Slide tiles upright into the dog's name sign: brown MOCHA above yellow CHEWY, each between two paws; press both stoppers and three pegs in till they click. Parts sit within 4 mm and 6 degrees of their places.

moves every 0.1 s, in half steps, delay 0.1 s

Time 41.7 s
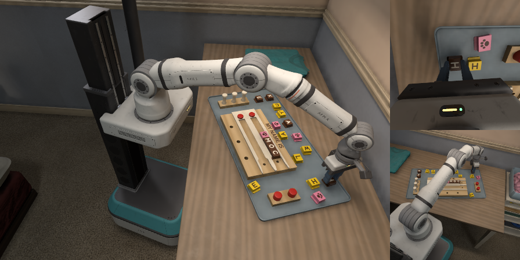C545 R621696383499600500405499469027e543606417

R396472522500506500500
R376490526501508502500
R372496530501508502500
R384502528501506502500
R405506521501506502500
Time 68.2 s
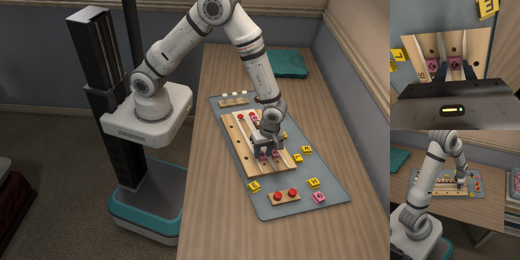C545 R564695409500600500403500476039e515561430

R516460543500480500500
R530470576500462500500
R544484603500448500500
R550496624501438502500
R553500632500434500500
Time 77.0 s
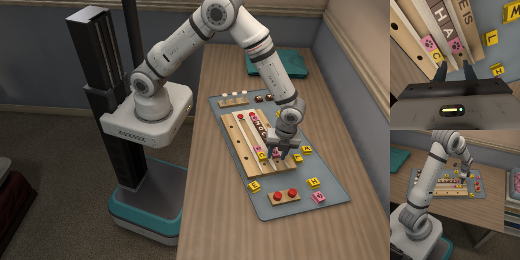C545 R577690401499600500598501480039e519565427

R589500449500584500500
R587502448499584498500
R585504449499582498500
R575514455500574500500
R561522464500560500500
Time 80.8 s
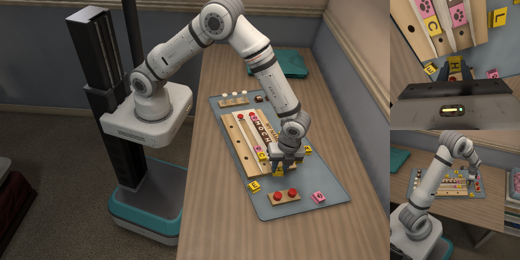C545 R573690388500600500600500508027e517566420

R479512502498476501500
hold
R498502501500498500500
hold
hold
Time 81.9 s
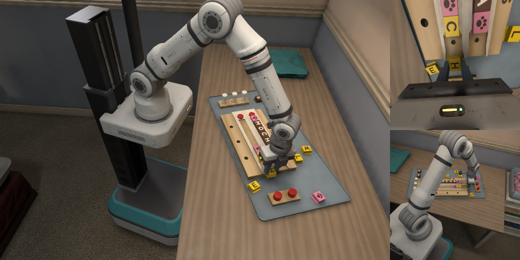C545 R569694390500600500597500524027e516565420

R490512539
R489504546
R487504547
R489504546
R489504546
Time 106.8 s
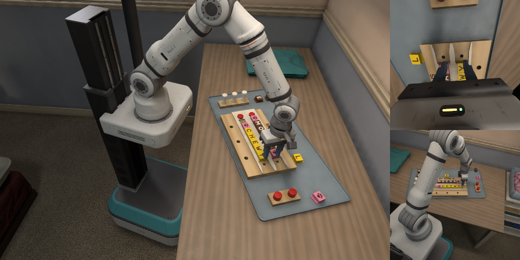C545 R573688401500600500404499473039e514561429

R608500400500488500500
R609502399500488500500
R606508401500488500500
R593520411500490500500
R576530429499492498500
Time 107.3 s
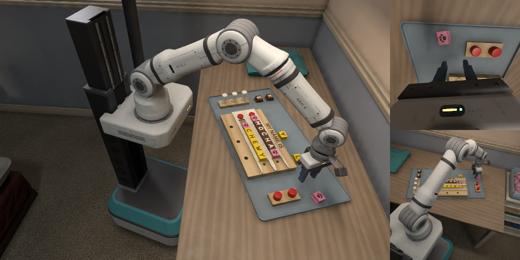C545 R599689376499600500407499463039e528581416

R550530455499494498500
R527522476
R509510492
hold
hold
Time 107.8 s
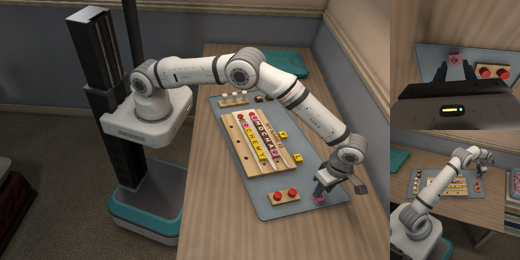C545 R608694367499600500408499460039e536598409

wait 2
R500504500
R500510500
R500524500
R500532500
R500530500
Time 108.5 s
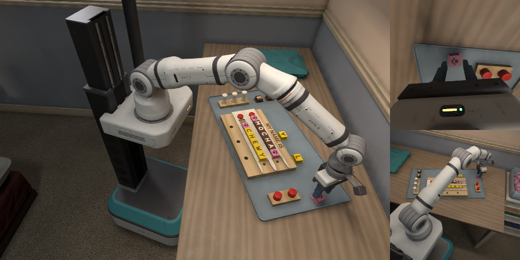C545 R608697367499600500408499460039e536599409

R500520500500500500480
R500508500
R500504500
hold
hold
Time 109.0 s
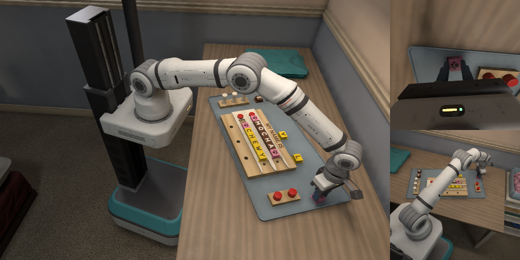C545 R609701367499600500408499460027e537602409

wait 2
R498492501500500500490
R495478504
R481452510500502500500
R461434521500506500500
R427438537500510500500
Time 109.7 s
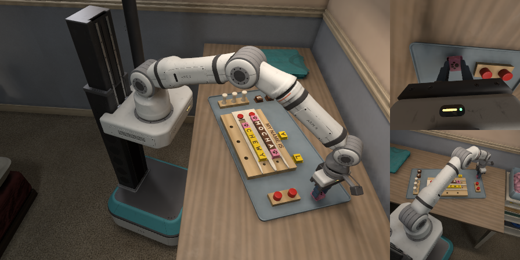C545 R606695369499600500408499461027e535597410

R400456551500512500500
R380478561500514500500
R375494564501514502500
R386512559501514502500
R407522548501512502500
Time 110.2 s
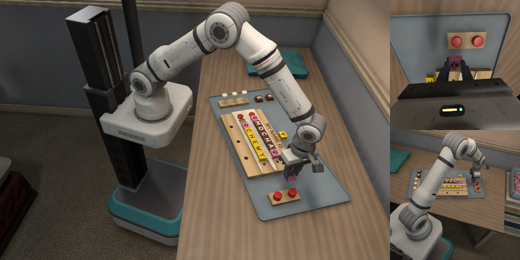C545 R580688382500600500404500471027e520571418

R442522531501508502500
R469516515
R489508505
hold
R498500501
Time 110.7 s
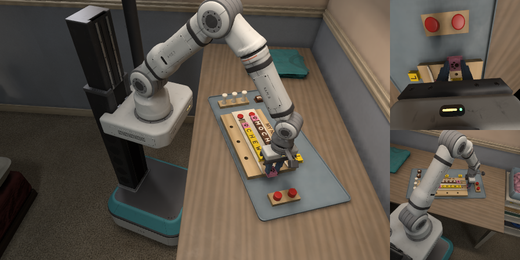C545 R569692388499600500403499476027e515565420

hold
R500500500
R500500500
R500504500
R498510505
R497518514500502500500
R494520526
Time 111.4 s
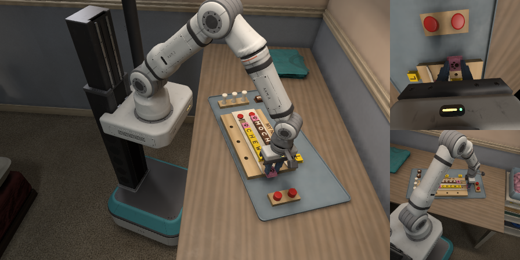C545 R569693388499600500403499476027e516565420

R491514536
R490506543
R489504546
R489504546
R487504547
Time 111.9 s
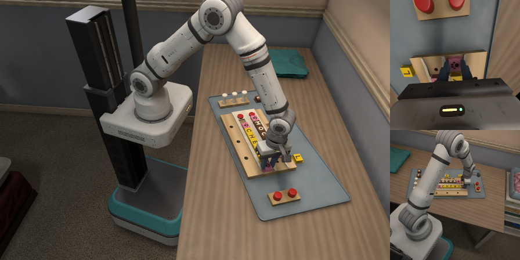C545 R567696397499600500403499477027e516564424

R487504547
R490502543
R492502534
R494502522
R496500510
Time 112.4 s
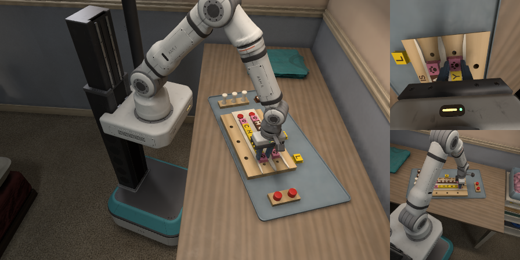C545 R564696408499600500403499477027e515561429

hold
R499500503502500499512
hold
hold
R502500499
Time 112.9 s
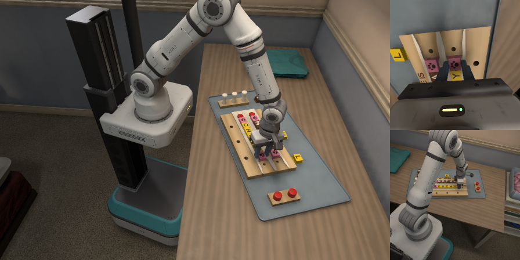C545 R564696409500600500403500477036e515561430

hold
hold
hold
R499490498
R500482496
R504472479
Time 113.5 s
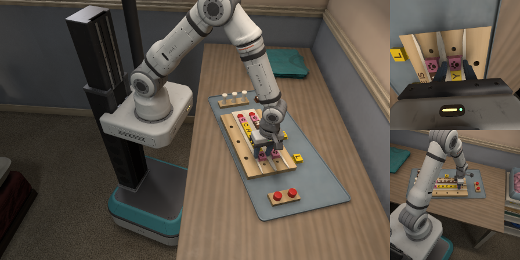C545 R564695409500600501403500477039e515561430

R507470456
R511478419
R517490391
R521498370498500501500
R521500365
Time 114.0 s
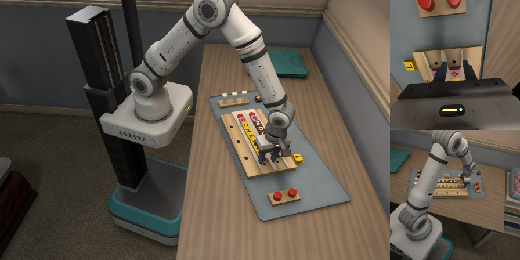C545 R566690395500600501403500477039e513561424

R518500379
R514500401
R510500437
R505498465
hold
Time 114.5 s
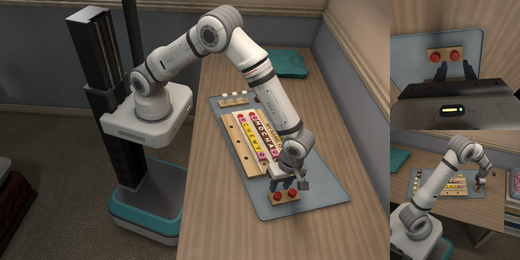C545 R570690367499600501403499477039e515571410

hold
R500500500
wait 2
R500504500
R500508500
R503516501
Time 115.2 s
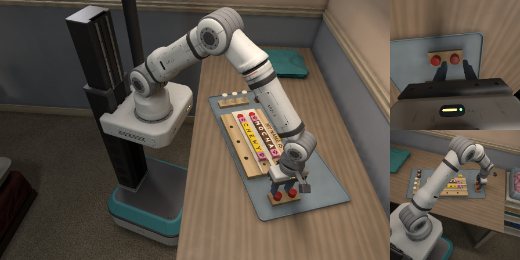C545 R571690366499600500403499477039e515571409

R503522501
R500528500501500502500
R498528501
R500522500
R500512500500500500476
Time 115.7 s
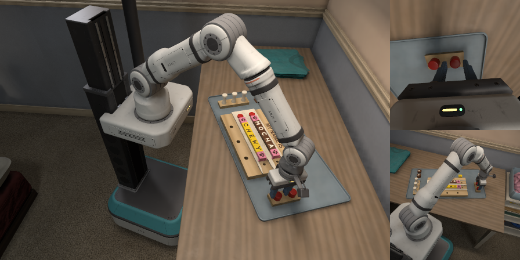C545 R571696366499600500403499477039e517575408

R500506500
hold
R498502501
hold
hold
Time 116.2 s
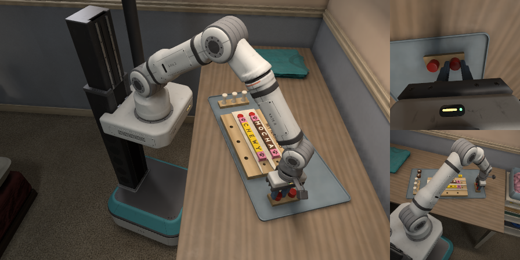C545 R571698366499600500403499477026e518576407

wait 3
R500492500
R501480502
R500460506
R497450519
R493460544
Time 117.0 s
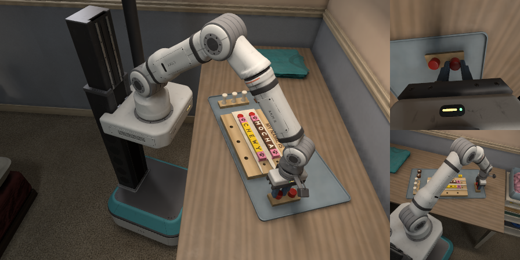C545 R571694366499600500403499477026e517573409

R488480575
R486494606
R482498623
R482502616
R484506596
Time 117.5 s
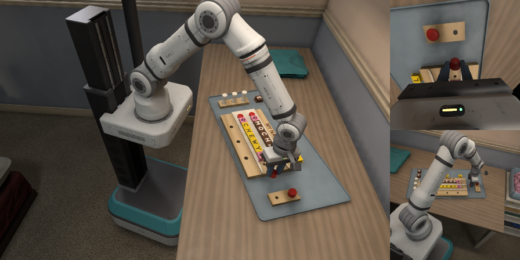C545 R568689386499600500403499477026e513564420

R492508562
R496506532
R498502512
hold
hold
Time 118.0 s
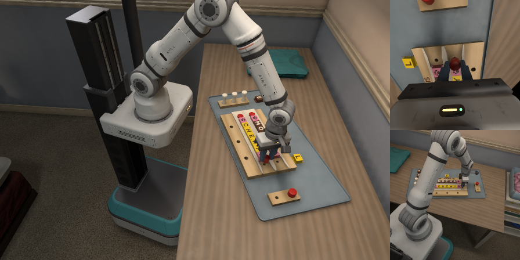C545 R566690401498600500403499477026e513560427

hold
R500502500
R500504500
R502508499
R502512499
R500514500
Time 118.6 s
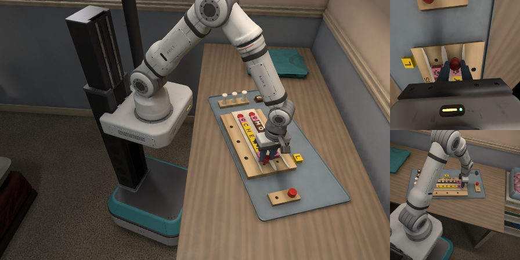C545 R566691401499600500403499477026e513561427

R500516500
R498516501
R500516500
R500510500
R500506500499500498510
